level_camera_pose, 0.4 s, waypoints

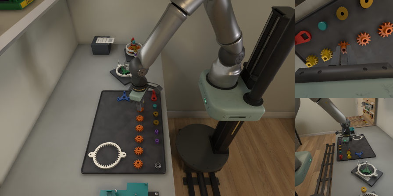R -31 632 574, 0 100 0, -34 0 -94, 13. Base. Camera 662, 0 71 71, 100 -1 0
R492658394500600500466500406013 B500500500

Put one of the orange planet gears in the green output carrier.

R490644399500600500474500403007
